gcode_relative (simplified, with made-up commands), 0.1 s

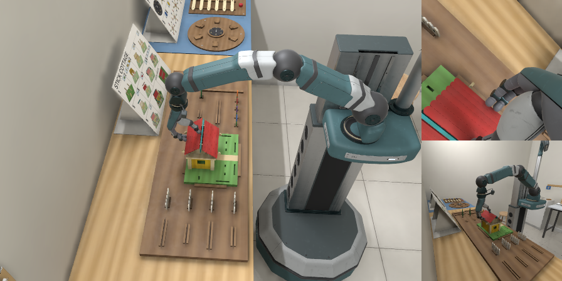R 64 -606 161, 1 62 -79, -1 -79 -62, 52, tips 14 11 125, 21 76 125, 4 79 125. Base. Camera 1017 -488 1258, -65 -3 -76, -5 100 1

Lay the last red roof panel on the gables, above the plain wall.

G91 G1 X-0.2 Y0.6 Z-0.2 A0.0 B0.0 C0.0 S37.3
